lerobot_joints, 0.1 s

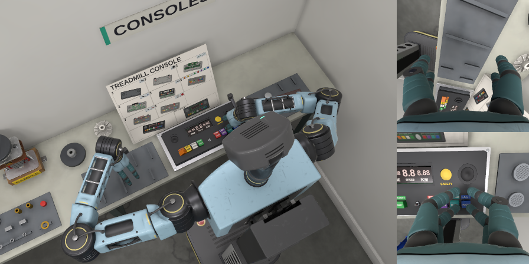R joints 41 49 -66 135 42 -95 164, 367 -138 84, 28 0 -96, 0 -100 0, 11, tips 19 -12 131, 19 15 131, -19 14 131, -19 -14 131. L joints 69 87 -79 125 -97 83 55, 367 343 130, 0 0 -100, 96 28 0, 112, tips 19 66 131, 19 -66 131, -19 -66 131, -19 66 131. Torso joints 677. Base. Camera -118 263 1435, 34 -17 -92, -45 -89 0
{"right_j1.pos": 41.0, "right_j2.pos": 49.3, "right_j3.pos": -66.5, "right_j4.pos": 134.8, "right_j5.pos": 41.6, "right_j6.pos": -94.8, "right_j7.pos": 164.1, "right_grip.pos": 10, "right_thumb_x.pos": 18.6, "right_thumb_y.pos": -12.0, "right_thumb_z.pos": 130.9, "right_index_x.pos": 18.6, "right_index_y.pos": 15.4, "right_index_z.pos": 130.7, "right_middle_x.pos": -18.6, "right_middle_y.pos": 13.8, "right_middle_z.pos": 131.0, "right_ring_x.pos": -18.6, "right_ring_y.pos": -13.6, "right_ring_z.pos": 131.0, "left_j1.pos": 68.6, "left_j2.pos": 86.7, "left_j3.pos": -78.7, "left_j4.pos": 125.0, "left_j5.pos": -96.9, "left_j6.pos": 82.5, "left_j7.pos": 55.1, "left_grip.pos": 100, "left_thumb_x.pos": 18.6, "left_thumb_y.pos": 66.1, "left_thumb_z.pos": 131.2, "left_index_x.pos": 18.6, "left_index_y.pos": -65.6, "left_index_z.pos": 131.3, "left_middle_x.pos": -18.6, "left_middle_y.pos": -65.7, "left_middle_z.pos": 131.3, "left_ring_x.pos": -18.6, "left_ring_y.pos": 65.9, "left_ring_z.pos": 131.0, "t1.pos": 677.1, "forward.pos": 0.0, "left.pos": 0.0, "turn_left.pos": 0.0}

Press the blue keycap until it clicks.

{"right_j1.pos": 40.3, "right_j2.pos": 50.5, "right_j3.pos": -66.0, "right_j4.pos": 133.3, "right_j5.pos": 43.2, "right_j6.pos": -93.1, "right_j7.pos": 162.2, "right_grip.pos": 3, "right_thumb_x.pos": 18.6, "right_thumb_y.pos": -7.1, "right_thumb_z.pos": 130.9, "right_index_x.pos": 18.6, "right_index_y.pos": 11.4, "right_index_z.pos": 130.7, "right_middle_x.pos": -18.6, "right_middle_y.pos": 8.8, "right_middle_z.pos": 131.0, "right_ring_x.pos": -18.6, "right_ring_y.pos": -8.6, "right_ring_z.pos": 131.0, "left_j1.pos": 68.6, "left_j2.pos": 86.7, "left_j3.pos": -78.7, "left_j4.pos": 125.0, "left_j5.pos": -96.9, "left_j6.pos": 82.5, "left_j7.pos": 55.1, "left_grip.pos": 100, "left_thumb_x.pos": 18.6, "left_thumb_y.pos": 65.7, "left_thumb_z.pos": 131.5, "left_index_x.pos": 18.6, "left_index_y.pos": -66.0, "left_index_z.pos": 131.7, "left_middle_x.pos": -18.6, "left_middle_y.pos": -66.0, "left_middle_z.pos": 131.7, "left_ring_x.pos": -18.6, "left_ring_y.pos": 65.0, "left_ring_z.pos": 131.5, "t1.pos": 677.1, "forward.pos": 0.0, "left.pos": 0.0, "turn_left.pos": 0.0}
